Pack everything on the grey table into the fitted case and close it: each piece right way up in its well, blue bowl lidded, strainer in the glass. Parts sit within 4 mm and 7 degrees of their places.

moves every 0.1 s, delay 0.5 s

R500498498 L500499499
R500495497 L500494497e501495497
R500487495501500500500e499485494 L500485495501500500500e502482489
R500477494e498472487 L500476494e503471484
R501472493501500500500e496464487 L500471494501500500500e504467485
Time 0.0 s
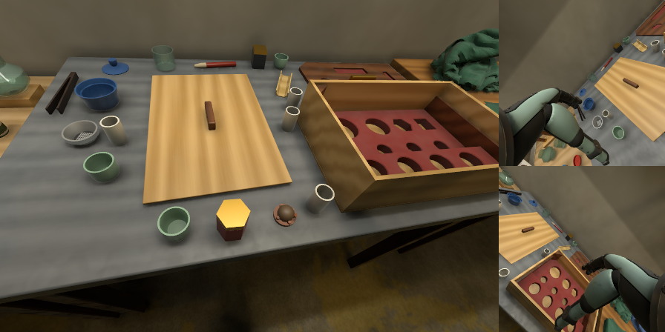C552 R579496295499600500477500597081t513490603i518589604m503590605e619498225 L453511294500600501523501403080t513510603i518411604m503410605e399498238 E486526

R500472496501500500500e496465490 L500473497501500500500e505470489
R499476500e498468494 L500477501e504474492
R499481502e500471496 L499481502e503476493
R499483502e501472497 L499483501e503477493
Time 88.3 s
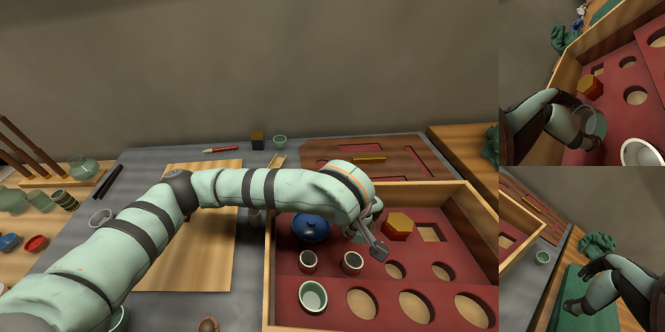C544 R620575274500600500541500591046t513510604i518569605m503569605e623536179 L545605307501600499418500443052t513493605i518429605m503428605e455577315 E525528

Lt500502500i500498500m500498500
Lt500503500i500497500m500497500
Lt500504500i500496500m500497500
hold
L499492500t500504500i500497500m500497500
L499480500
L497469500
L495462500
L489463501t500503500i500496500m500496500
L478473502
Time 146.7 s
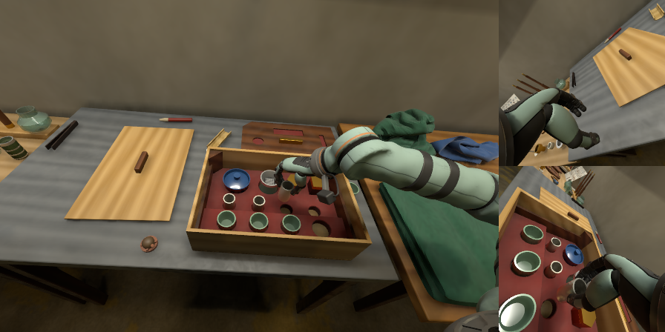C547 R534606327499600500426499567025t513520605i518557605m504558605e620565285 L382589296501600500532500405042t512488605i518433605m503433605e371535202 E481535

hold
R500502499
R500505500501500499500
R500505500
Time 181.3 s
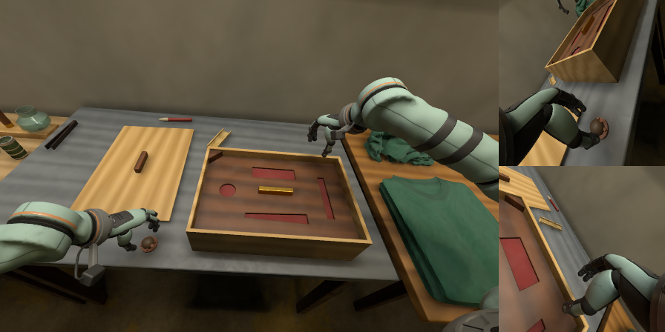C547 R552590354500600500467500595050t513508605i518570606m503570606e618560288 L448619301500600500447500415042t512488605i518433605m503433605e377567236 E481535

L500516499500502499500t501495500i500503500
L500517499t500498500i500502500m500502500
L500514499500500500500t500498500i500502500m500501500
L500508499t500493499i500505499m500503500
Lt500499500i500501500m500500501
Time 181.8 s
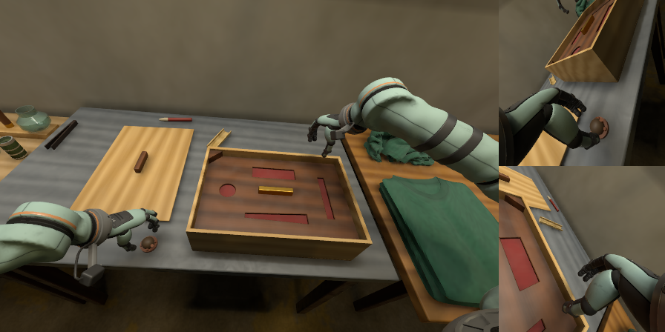C547 R552590354500600500467500595050t513508605i518570606m503570606e618560288 L448620301500600500447500415042t512488605i518433605m503433605e377568236 E481535

Lt500495499i500504500m500502500
Lt500499500i500502500m500503500
Lt500496500i500505500m500505500
Li500504500m500505500
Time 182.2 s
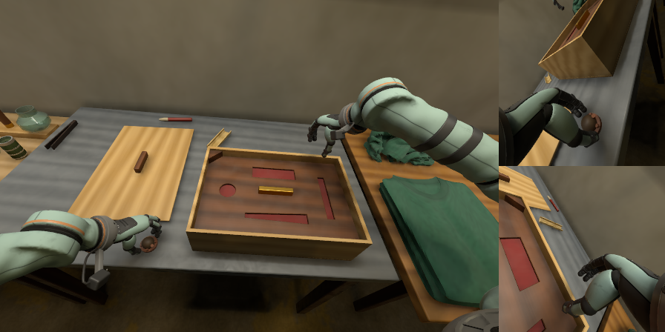C547 R552590354500600500467500595050t513508605i518570606m503570606e618560288 L448627301500600500446500416037t513485605i518436605m503435605e378572236 E481535

Lt500497500i500504500m500505500
Lt500499500i499500500m500501500
Lt500494499i500503499m500502499
Lt501489497i500506498m500503498
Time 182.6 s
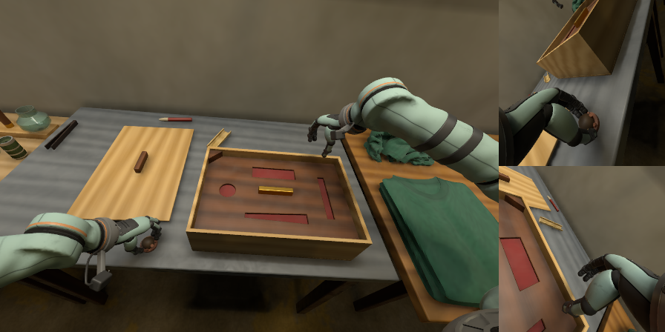C547 R552590354500600500467500595050t513508605i518570606m503570606e618560288 L448628301500600500446500416028t513480604i518441605m503439605e378572236 E481535

Lt501486496i500507498m500505498
L500497499t500492498i500504499m500504498
L501490500
L504482502500499500500
L510472505500497500500m501505499
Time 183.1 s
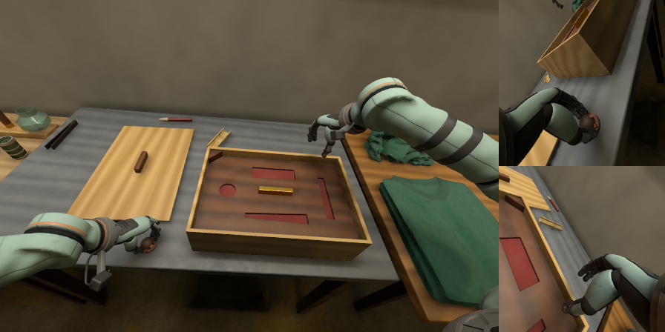C547 R552590354500600500467500595050t513508605i518570606m503570606e618560288 L448628301500600500446500416025t513479604i518443605m503440606e378572236 E481535

L517464510500494500500
L524460514500492500500
L529458516500491500500
L531459518500490500500t501490498i499506499
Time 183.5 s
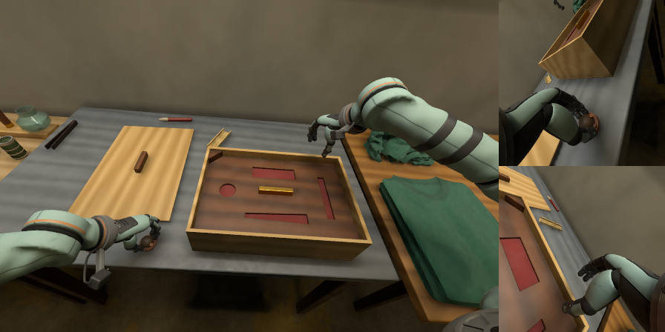C547 R552590354500600500467500595050t513508605i518570606m503570606e619560288 L449624301500600500446500416024t513479604i518443605m503439605e378570237 E481535

L532462519500489500500t501491498m500502499
L535472521500488500500
L538483523501488500500
L542494525501487500500
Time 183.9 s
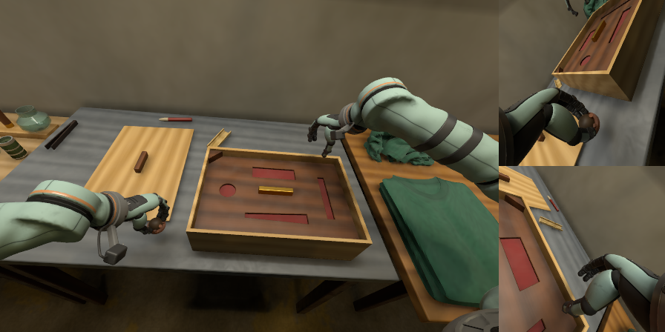C547 R552590354500600500467500595050t513508605i518570606m503570606e618560288 L459607308500600500456500410023t512478604i518443605m504442605e384563249 E481535

L543503526501485500500t502490497i500507498
L539513523501487500500t502488497i500508498m500503499
L532519518501489500500m500504499
R499498498 L520519512501493500500
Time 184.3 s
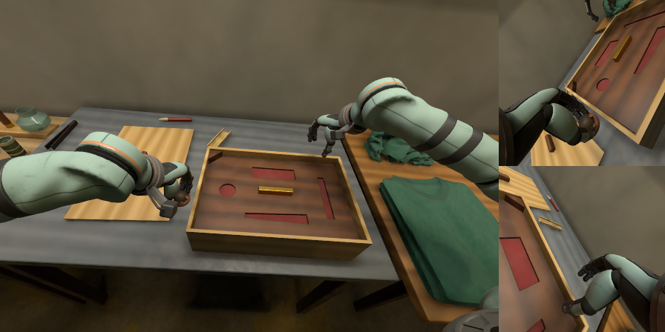C547 R552590354500600500467500595050t513508605i518570606m503570606e618560288 L477595319500600499476499403023t512478604i518443605m504441605e399555266 E481535

L510516506501496500500
L503509501
Lt501490498i499507498m500503500
Lt501493499i499506499m500502500
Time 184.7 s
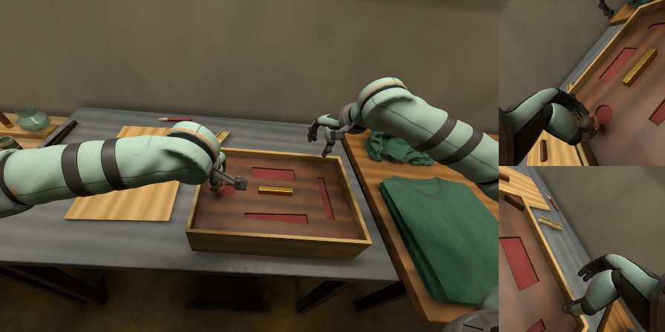C547 R552590354500600500467500595050t513508605i518570606m503570606e618560287 L491600328500600499493499400022t513477604i518443605m503441605e419555278 E481535

hold
L500499499t501492498
L499501500502499499500
L499504500
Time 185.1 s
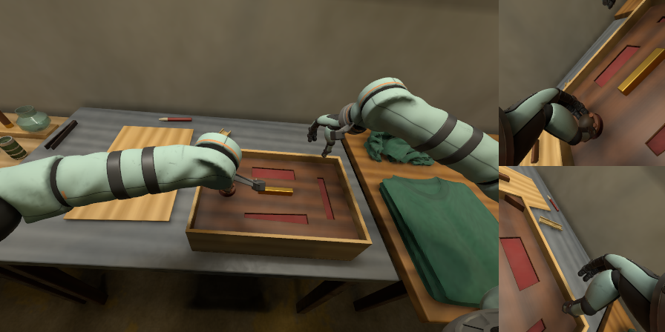C547 R552590354500600500467500595050t513508605i518570606m503570606e618560288 L494605330500600500497500400023t513478604i518443605m503442605e424558279 E481535

L499505499502499500500
L500504499
L500504499
L500504498
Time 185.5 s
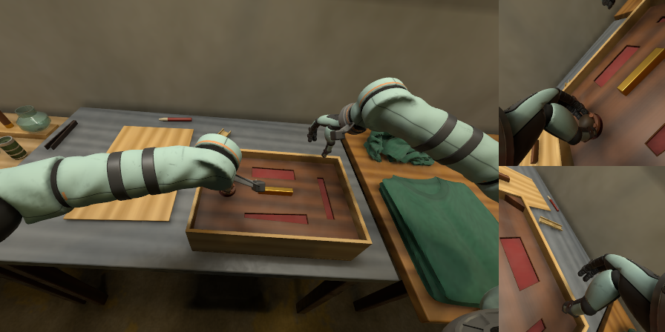C547 R552590354500600500467500595050t513508605i518570606m503570606e618560288 L494606331500600501497501400023t513478604i518443605m503442605e423559279 E481535

hold
hold
L499500499t501490498i500507498m500503499
Lt501489497i500508497
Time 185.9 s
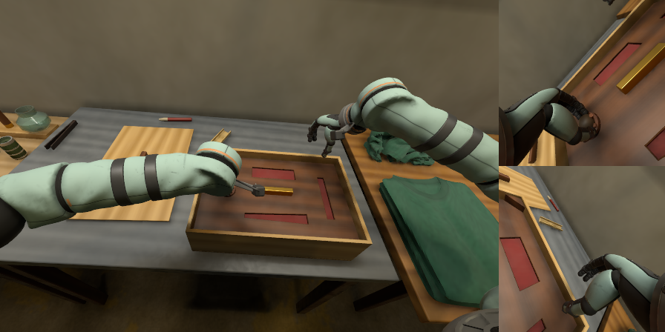C547 R552590354500600500467500595050t513508605i518570606m503570606e618560288 L494608331500600502498502400023t513478604i518443605m503442605e424561279 E481535

L500498499t501488497
Li499508498
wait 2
Lt501490497i500507498
Lt500496499i500503499m500501500
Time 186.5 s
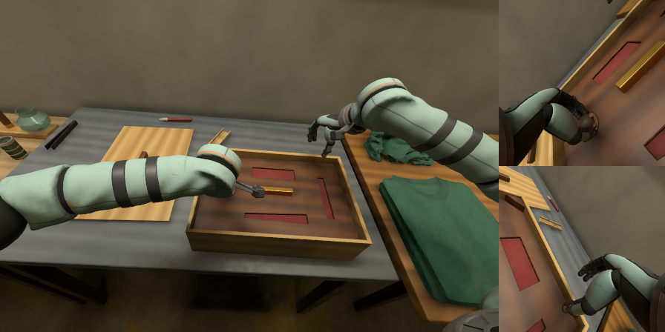C547 R552590354500600500467500595050t513508605i518570606m503570606e618560288 L494609331500600502498502400022t513478604i518444605m503442605e424561279 E481535

Lt500501500i500499500m500499500
Lt500501500
Lt500502500i500498500m500498500
Lt500502500i500498500m500497500
Lt500503500i500497500m500497500
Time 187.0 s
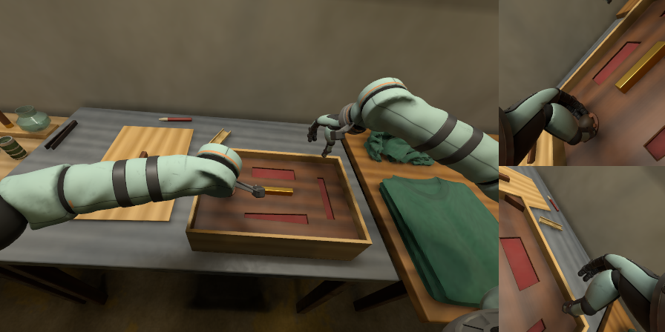C547 R552590354500600500467500595050t513508605i518570606m503570606e618560288 L495609331500600502498502400023t513478604i518443605m503442605e424561279 E481535

Lt500503500
Li500498500
hold
Lt500502500i500498500m500499500
L499492498t500502500i500498500m500498500
